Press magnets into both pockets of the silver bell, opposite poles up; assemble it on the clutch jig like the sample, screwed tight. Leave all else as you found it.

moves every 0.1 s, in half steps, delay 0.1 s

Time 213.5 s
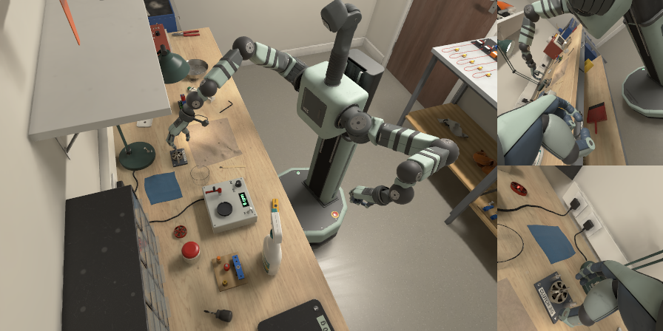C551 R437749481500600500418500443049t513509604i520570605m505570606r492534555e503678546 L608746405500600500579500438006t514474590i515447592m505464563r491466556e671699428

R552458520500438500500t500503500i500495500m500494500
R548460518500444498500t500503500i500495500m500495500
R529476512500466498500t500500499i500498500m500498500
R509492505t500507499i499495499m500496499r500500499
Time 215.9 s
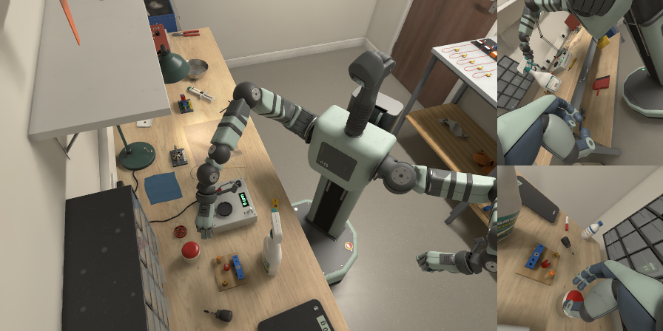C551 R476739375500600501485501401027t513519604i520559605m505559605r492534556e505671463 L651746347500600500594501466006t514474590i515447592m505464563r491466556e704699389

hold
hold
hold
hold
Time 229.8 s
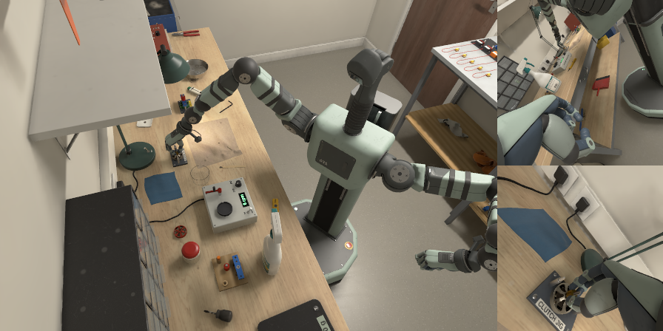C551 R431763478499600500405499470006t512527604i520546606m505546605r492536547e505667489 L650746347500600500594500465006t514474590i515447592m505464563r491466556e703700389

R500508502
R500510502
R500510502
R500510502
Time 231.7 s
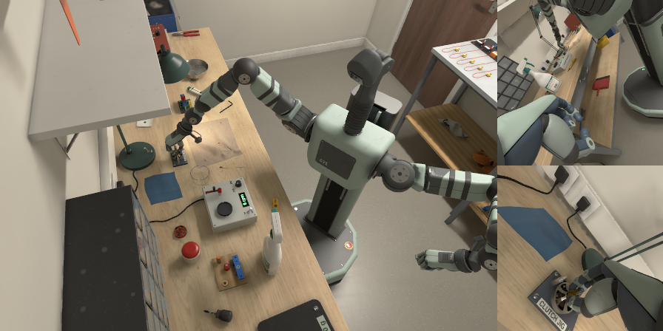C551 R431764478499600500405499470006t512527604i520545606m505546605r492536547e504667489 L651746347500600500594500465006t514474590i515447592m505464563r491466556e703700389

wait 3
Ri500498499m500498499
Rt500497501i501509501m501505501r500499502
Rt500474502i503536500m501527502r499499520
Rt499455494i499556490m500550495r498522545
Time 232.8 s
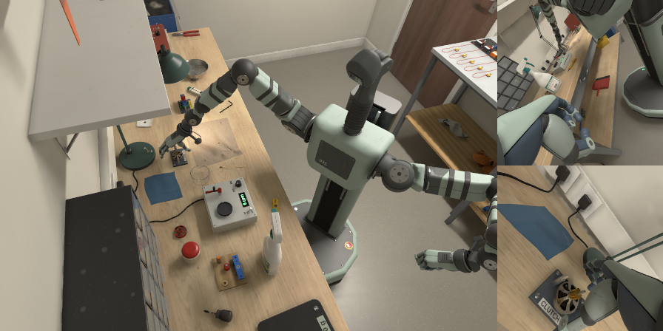C551 R431766478500600500405499470081t512478596i521604594m504602597r489586598e503668489 L650745347500600500594500465006t514474590i515447592m505464563r491466556e703700389

Rr501511494
R502488498500498500500
R505456495500496500500
R508436483500492500500t500502502i500496503m500497502r500496503
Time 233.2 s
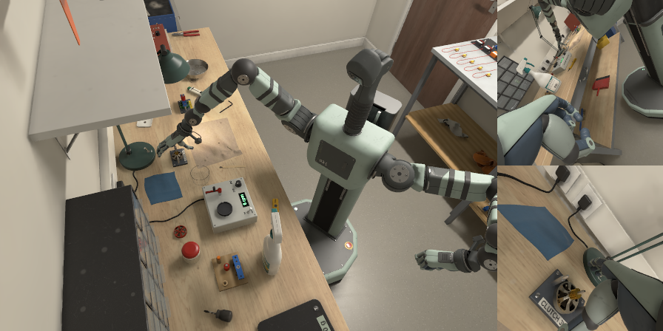C551 R431765478500600500405500469081t513469589i518610590m504610591r490610589e504667489 L650745347500600500594500465006t514474590i515447592m505464563r491466556e703700389

R519442458502482498500t500506506i500493506m500493505r500491506
R528460433502472498500t500509508i500490508m500490508r500489508
R532474415500464500500t500510508i500489508m500489508
R535482408498460500500t500508505i500494504m500496503
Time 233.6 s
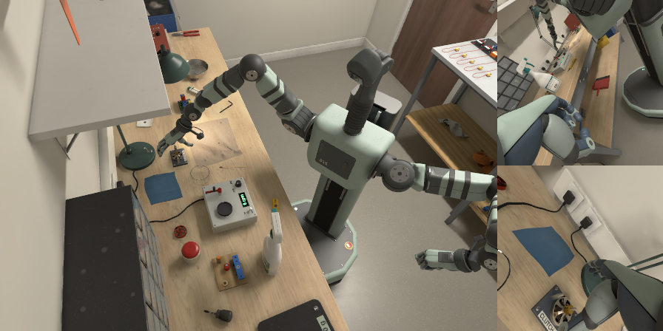C551 R434753469500600501410500457081t512474594i518604595m504604596r490603594e510661486 L650745348500600500594500465006t514474590i515447592m505464563r491466556e703700389

R538482406498460500500t500505503i500495503m500496503r500496503
R538482406500460500500t500498499i500497502m500499501
R538482406500460500500t500493495i500499500m500499500r500499500
R538484406500460500500t500498498i500499500m500499500r500499500
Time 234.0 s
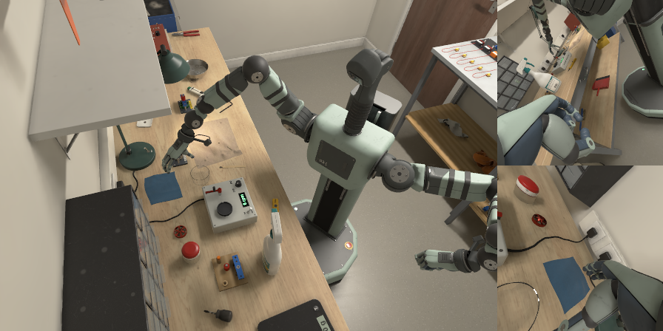C551 R442749448500600500427500432081t513481599i518597600m504598601r490598598e513659480 L650745347500600500594500465006t514474590i515447592m505464563r491466556e703700389

R538484406500460500500t500503502
R537482408498460498500t500504502
R537482408498460498500t500502502
R539486408500462500500t500502501i500502499m500501500
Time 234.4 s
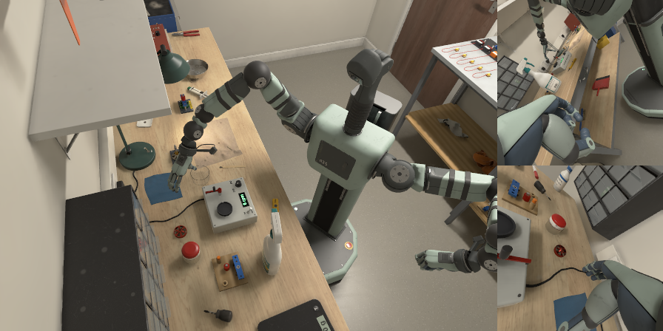C551 R450745426500600501451500413081t513480598i518596600m504597601r490597598e514660474 L650746347500600500594500465006t514474590i515447592m505464563r491466556e703700389

R547494411500464500500t500502501i500499501m500499501
R554500416498466500500t500499499i500501500m499500500r500501500
R560506419498470500500t500501500r499500500
R562510421500472500500i501500500
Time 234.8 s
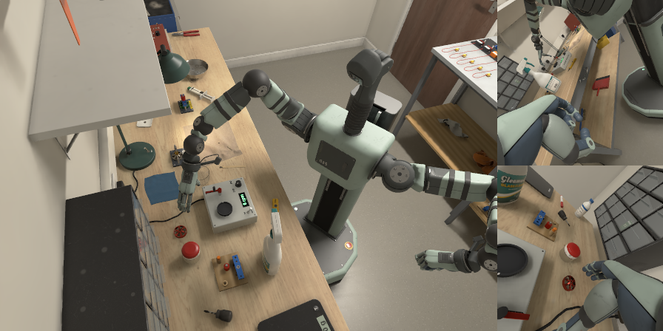C551 R460744406500600500477500403081t513482599i518596600m504597601r490597598e514662466 L650746347500600500594500465006t514474590i515447592m505464563r491466556e703700389

R564512421500472500500i500499500
R564512421498472500500
R564510423498472498500m500499501
R564510423498472498500i500501500
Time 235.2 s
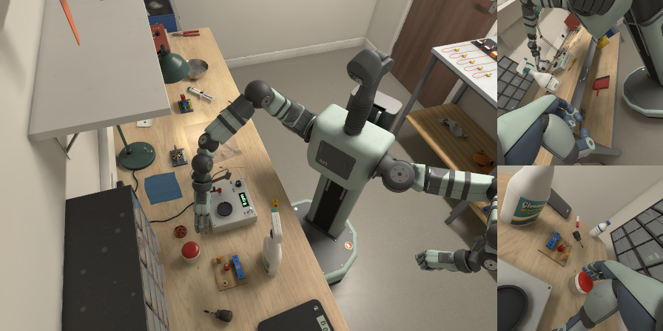C551 R474746388499600500499500400081t512483599i518596600m503597601r489597598e515666456 L650746347500600500594500465006t514474590i515447592m505464563r491466556e703700389

R564512421498472500500
R564514421500472500500
R563518425500474500500
R559528431498480500500
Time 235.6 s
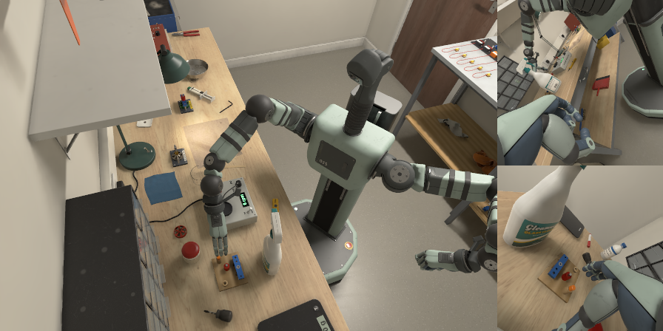C551 R488749370500600501520501402081t512483599i518597600m503596602r489597598e516672445 L650746347500600500594500465006t514474590i515447592m505464563r491466556e703700389

R554546438498486500500
R542548455
R523528479
R506506497498500500500
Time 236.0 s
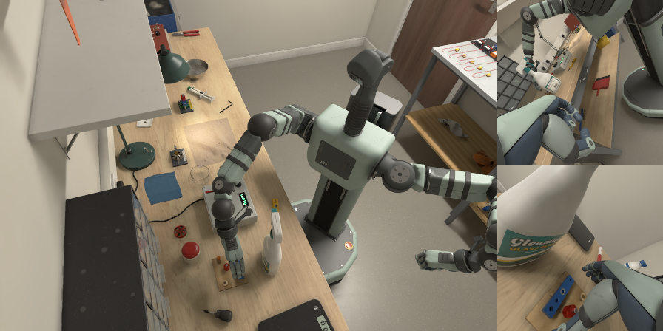C551 R499758355500600501531501405081t512483599i518597600m503596602r489597598e518682435 L650746347500600500594500465006t514474590i515447592m505464563r491466556e703700389

hold
hold
R498498504
hold
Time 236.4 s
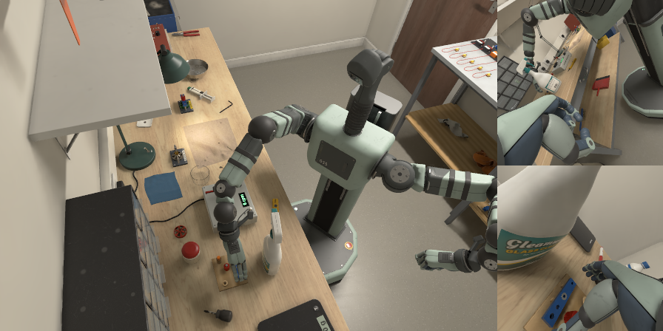C551 R500759355500600500532500405081t512483599i518597600m503596602r489597598e519682434 L650745347500600500594500465006t514474590i515447592m505464563r491466556e703700389

R498498504
R497498506
hold
hold
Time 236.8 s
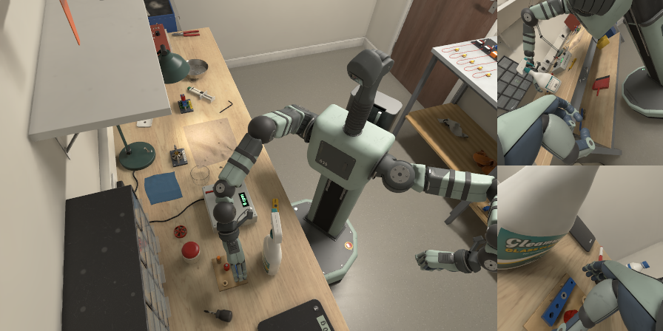C551 R500759355500600500531500405081t512483599i518597600m503596602r489597598e518682434 L650746347500600500594500465006t514474590i515447592m505464563r491466556e703700389

hold
R500514502t500502501i500497501m500498501r501499501
R500528500m500499500r501498502
R500530500t500506502i500495502m500498500
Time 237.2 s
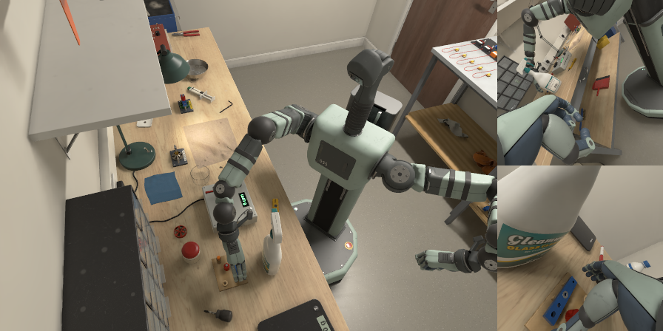C551 R500760355500600500531500405081t512483599i518596600m503596602r489597598e518683434 L651746347500600500594500465006t514474590i515447592m505464563r491466556e703700389

R500526502500502500500t500501501i500499501m500499501
R502522504t500501501m500499501r500499500
R502518502t500504502i500498501m500498501
R502510502t500499500i500499500m501500500
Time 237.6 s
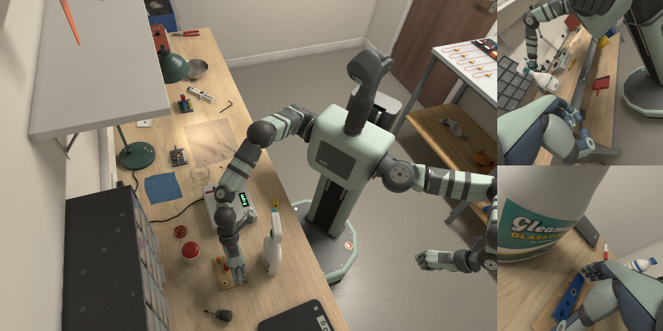C551 R500767355500600500531500405081t512486601i518593602m503594603r490595600e518686432 L650746347500600500594500465006t514474590i515447592m505464563r491466556e703700389

Ri500501500
Rm500501500
Rt500501501i500500501m500499501r500499501
Rt500505502i500495502m500495502r500496503
Rt500509503i500492503m500491502r500492503
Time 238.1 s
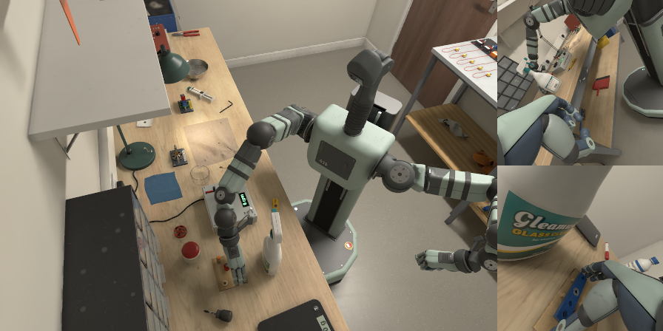C551 R500768355500600500531500405081t512485601i518594602m503594603r490594600e518687432 L650746347500600500594500465006t514474590i515447592m505464563r491466556e703700389

Rt500511502i500490502m500489501r500490502
Rt500510502i500490502m500490501r500489500
Rt500499500i500501500m500497500r500495500
Rt500505502i500501501m500498501
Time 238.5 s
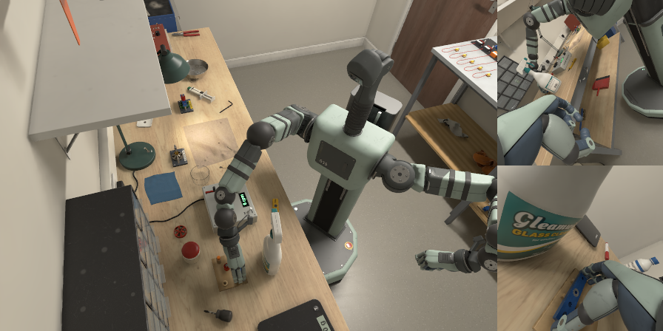C551 R500768355500600500531500405081t512491603i518586604m504586605r490584602e518687432 L650746347500600500594500465006t514474590i515447592m505464563r491466556e703700389

Rt500510503i500499501m500497501
Rt500513503i500495502
Rm500495500
hold
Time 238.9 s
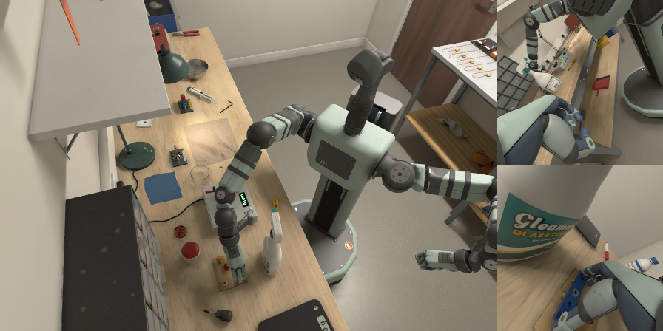C551 R500767355500600500531500405081t512491604i518587605m504586605r490582602e518686432 L650746347500600500594500465006t514474590i515447592m505464563r491466556e703700389

Rt500510502
hold
R500498502
R500492502
R500486502
R500478504
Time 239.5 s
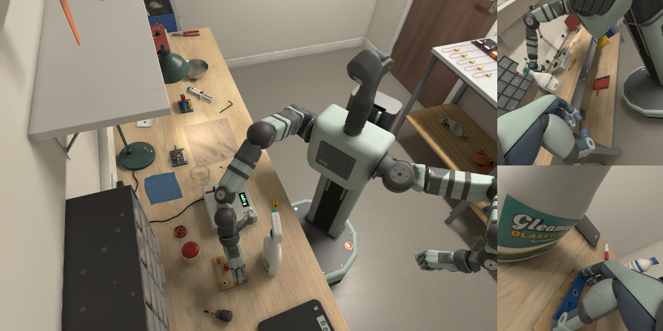C551 R500767354500600500531500405081t512492604i518587605m503586605r490582602e518686432 L650746347500600500594500465006t514474590i515447592m505464563r491466556e703700389

R500474504
R500470504
R500470502
R500480502
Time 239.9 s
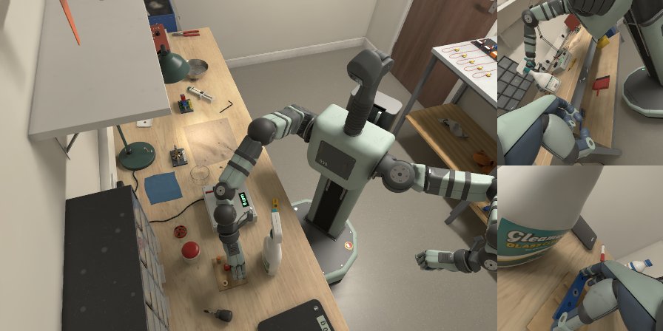C551 R500762355500600500531500405081t512492604i518587605m503586605r490582602e518684433 L650746347500600500594500465006t514474590i515447592m505464563r491466556e703700389

hold
hold
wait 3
R502498504
hold
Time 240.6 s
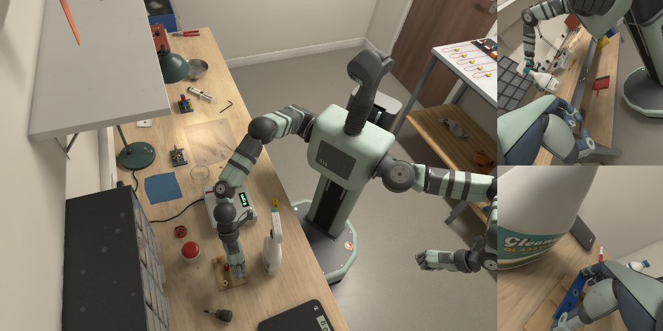C551 R500760354500600500531500405081t512492604i518587605m503586605r490582602e518683434 L650746347500600500594500465006t514474590i515447592m505464563r491466556e703700389

hold
hold
R488464517
R472430531
R456434549
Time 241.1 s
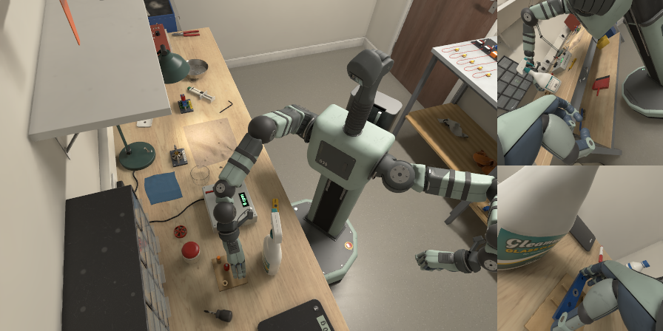C551 R499757355500600500531500405081t512492604i518587605m503586605r490582602e518681435 L650746347500600500594500465006t514474590i515447592m505464563r491466556e703700389

R444456564
R435470573
R430478576
R430480578
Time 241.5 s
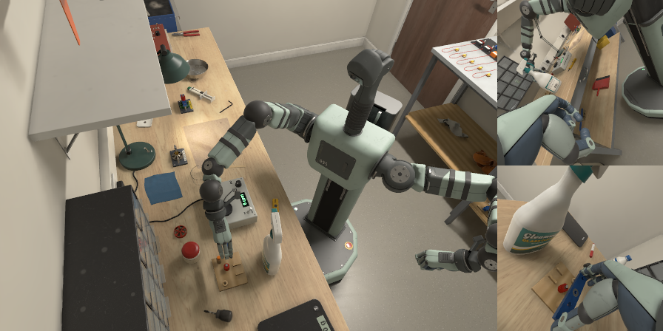C551 R487746368500600500530500405081t512492604i518587605m503586605r490582602e514674445 L650746347500600500594500465006t514474590i515447592m505464563r491466556e703700389

R432480580
R436482583
R439488585
R445492590
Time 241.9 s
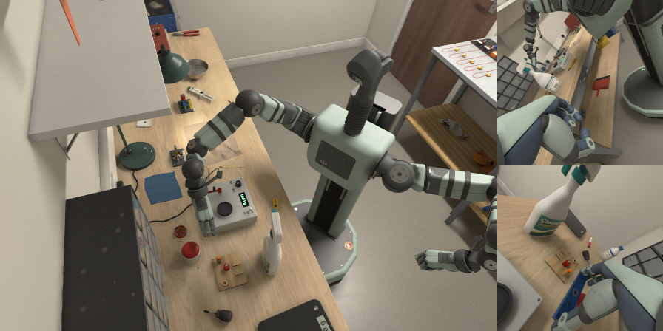C551 R473742385500600500531500405081t512492604i518587605m503586605r490582602e507673456 L650746347500600500594500465006t514474590i515447592m505464563r491466556e703700389

R449496592
R452498595
R452500597
R452498595500498500500
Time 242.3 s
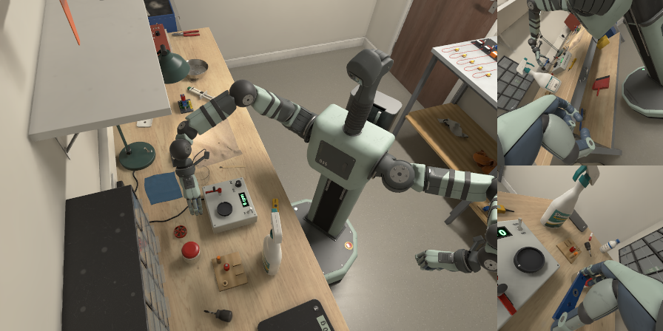C551 R461741405500600500531500405081t512492604i518587605m503586605r490582602e502672468 L650746347500600500594500465006t514474590i515447592m505464563r491466556e703700389

R452500595
R454504595
R458508596
R462514598
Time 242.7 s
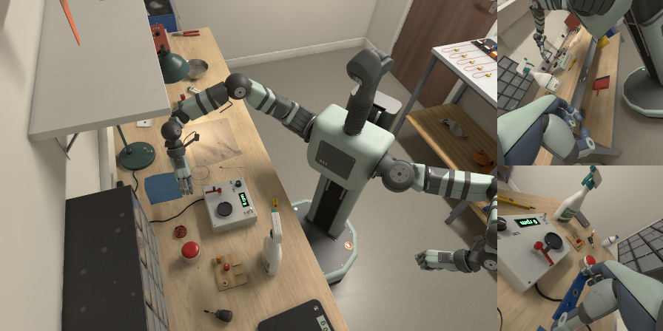C551 R451742426500600500532499405081t512492604i518587605m503586605r490582602e497675480 L650746347500600500594500465006t514474590i515447592m505464563r491466556e703700389

R464516598
R464514598
R462514598
R462516596
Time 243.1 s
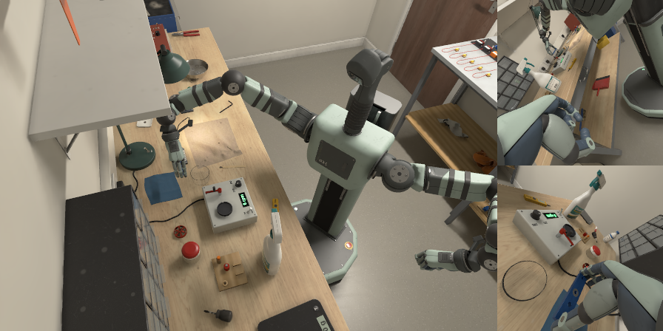C551 R443745448500600500532500405081t512492604i518587605m503586605r490582602e493681492 L650745347500600500594500465006t514474590i515447592m505464563r491466556e703700389

R464518596
R469518591
R472520581
R480526564
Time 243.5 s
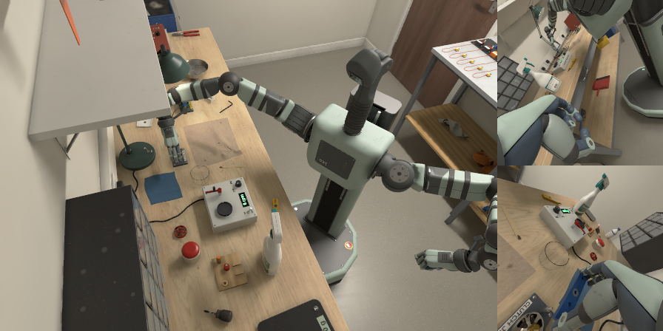C551 R435750468500600500532499405081t512492604i518587605m503586605r490582602e490693504 L650745348500600500594500465006t514474590i515447592m505464563r491466556e703700389

R488528547
R497518524
hold
R502498500
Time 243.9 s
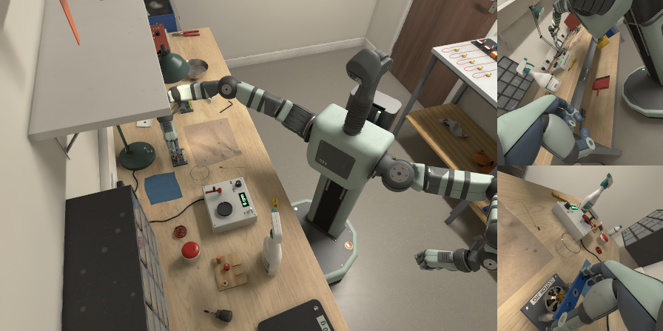C551 R431755479501600500532500405081t512492604i518587605m503586605r490582602e489700509 L650745348500600500594500465006t514474590i515447592m505464563r491466556e703700389

hold
hold
hold
hold
R504498498
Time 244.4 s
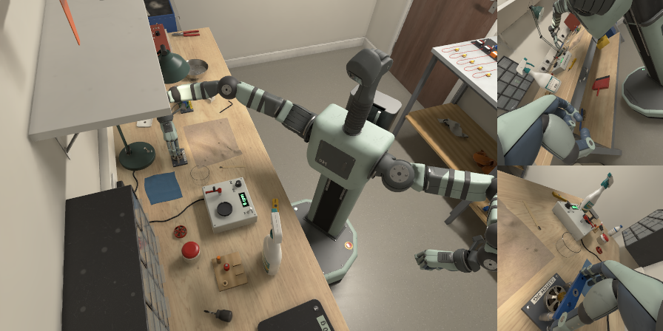C551 R431755479500600500532500405081t512492604i518587605m503586605r490582602e488701509 L650745348500600500594500465006t514474590i515447592m505464563r491466556e703700389

R504496497
hold
R502498500
hold
hold
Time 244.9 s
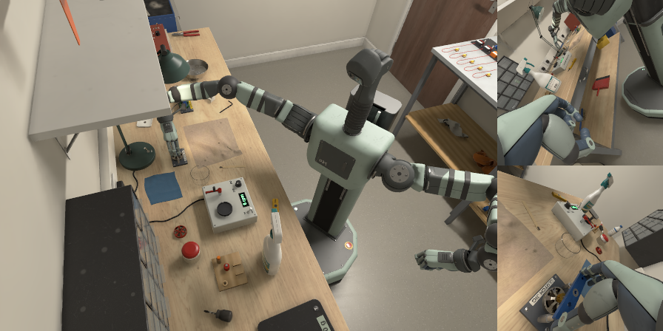C551 R432755479500600500532500405081t512492604i518587605m503586605r490582602e489700509 L650745347500600500594500465006t514474590i515447592m505464563r491466556e703700389

R502508502
R500516502500502502500
R500510502
hold
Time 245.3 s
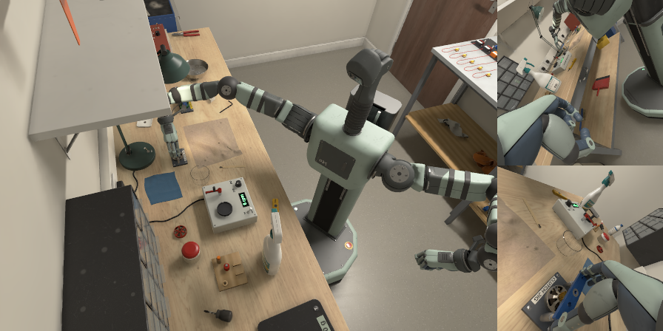C551 R431757479500600500531500405081t512492604i518587605m503586605r490582602e488701508 L650745348500600500594500465006t514474590i515447592m505464563r491466556e703700389

hold
R502500500
R502504500500498500500
R502504502
R502504502
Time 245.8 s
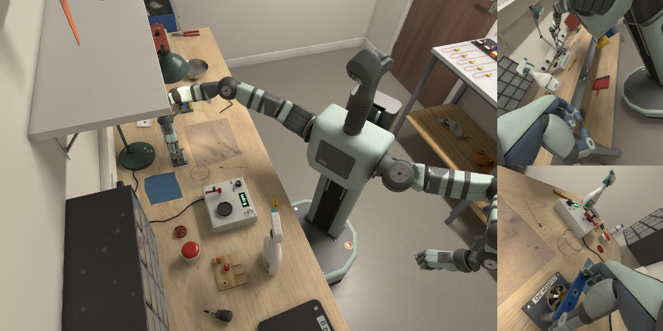C551 R431758479500600500532500405081t512492604i518587605m503586605r490582602e488701508 L650745348500600500594500465006t514474590i515447592m505464563r491466556e703700389

R502504502
hold
R502502500
R502502500
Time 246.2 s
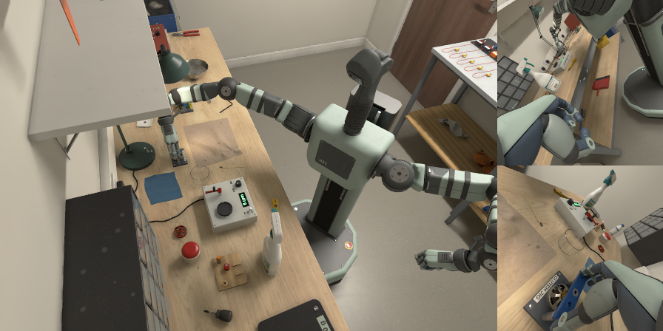C551 R431759479500600500532500405081t512492604i518587605m503586605r490582602e488702508 L650745348500600500594500465006t514474590i515447592m505464563r491466556e703700389

R502504500
R502506500
R502510502
R502510502
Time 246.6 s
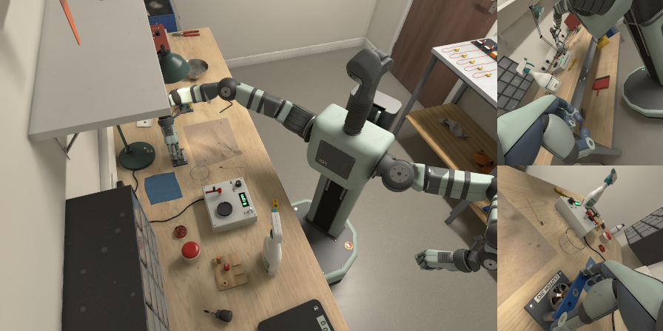C551 R431760479500600500532500405081t513492604i518587605m503586605r490582602e488702508 L650745348500600500594500465006t514474590i515447592m505464563r491466556e703700389

R502508500
R502506500
R502498502
hold
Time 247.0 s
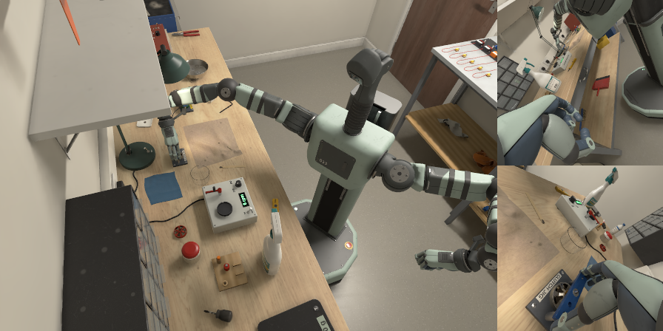C551 R431762479499600500532500405081t513492604i518587605m503586605r490582602e488703508 L650745348500600500594500465006t514474590i515447592m505464563r491466556e703700389

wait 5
R502500500
hold
R502502500
R502504500
R502504500
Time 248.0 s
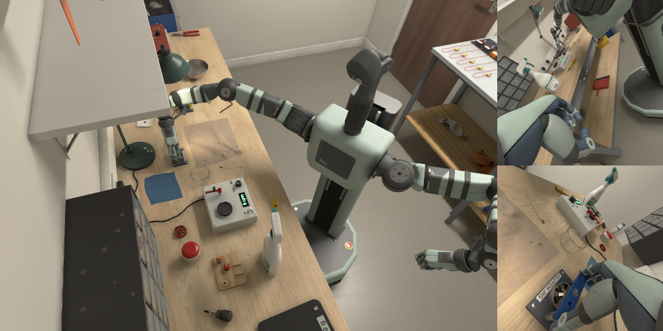C551 R431762479500600500532500405081t513492604i518587605m503586605r490582602e488703508 L650745348500600500594500465006t514474590i515447592m505464563r491466556e703700389

R502498502
hold
hold
Rt499510502i499495501m501495501
hold
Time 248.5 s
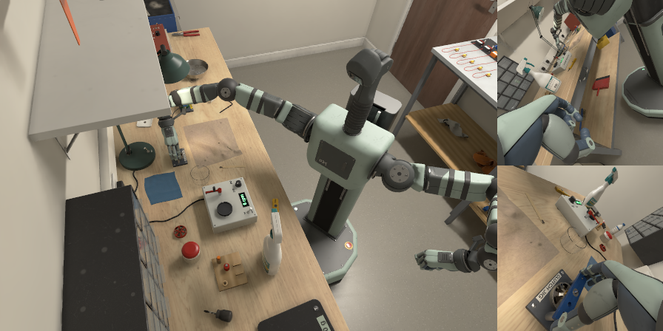C551 R431762479500600500532500405081t513492604i518587605m503586605r490582602e488703508 L650745347500600500594500465006t514474590i515447592m505464563r491466556e703700389

hold
hold
R502500500
R502500500
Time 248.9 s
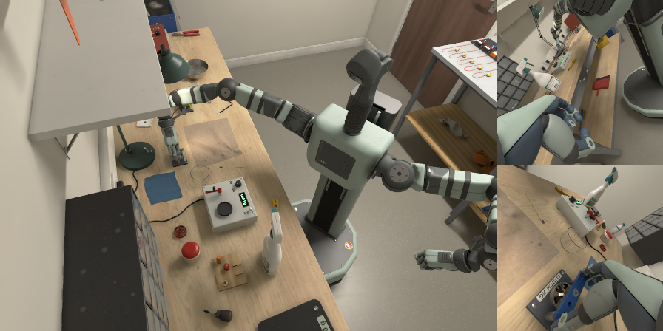C551 R431762479500600500532500405081t512492604i517587605m504586605r490582602e488703508 L650745347500600500594500465006t514474590i515447592m505464563r491466556e703700389

R502500500
R502500500
R502502500
R502502500
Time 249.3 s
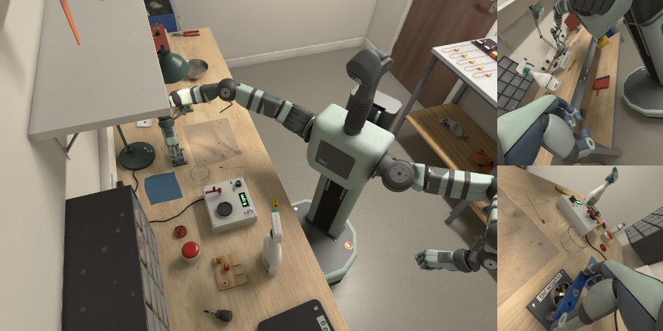C551 R431762479500600500532500405081t512492604i517587605m504586605r490582602e488703508 L650745348500600500594500465006t514474590i515447592m505464563r491466556e703700389

R502502500
R502504502
R502506502
R502506502
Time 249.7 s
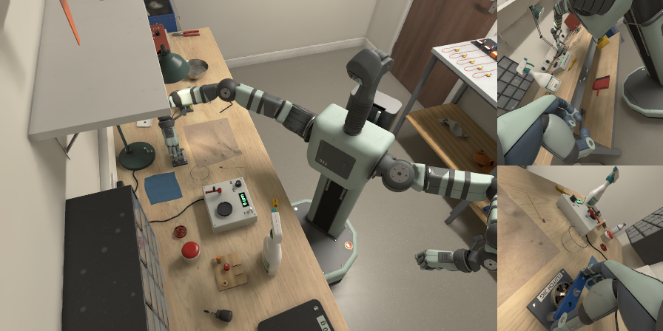C551 R431763479499600500532500405081t512492604i517587605m504586605r490582602e488703508 L650745347500600500594500465006t514474590i515447592m505464563r491466556e703700389

R500500502
hold
R502500502
hold
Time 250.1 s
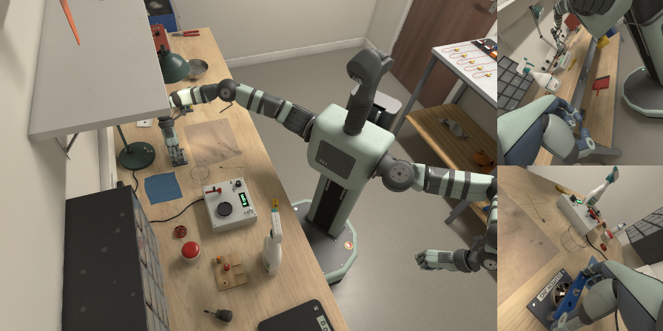C551 R431763479500600500532500405081t512492604i517587605m504586605r490582602e487703508 L650746347500600500594500465006t514474590i515447592m505464563r491466556e703700389

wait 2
Rt500508502i500496501m499495500
Rt500503501i500498501m500498500
Rt500499500i500501500m501500500
Rm501501500r500501500
Rm500501500r500502500
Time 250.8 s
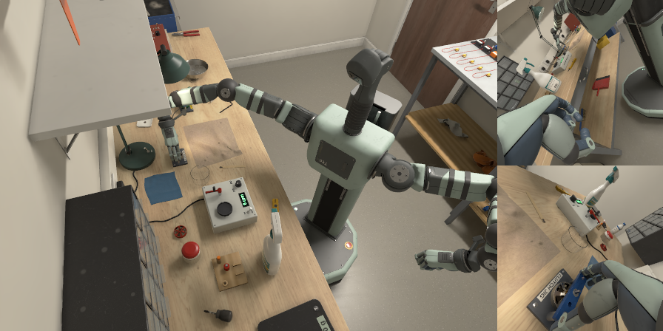C551 R431763479500600500532500405081t512490603i518588604m504587605r490583602e488703508 L650745347500600500594500465006t514474590i515447592m505464563r491466556e703700389

Rt500499500i500501500m500501500r500502500
Rt500498499i500502499m500503500r500503500
Rt500495497i500505497m500506498r500507499
Rt500496498i500507496r500509498
Ri500507496m499503499
Ri500504498
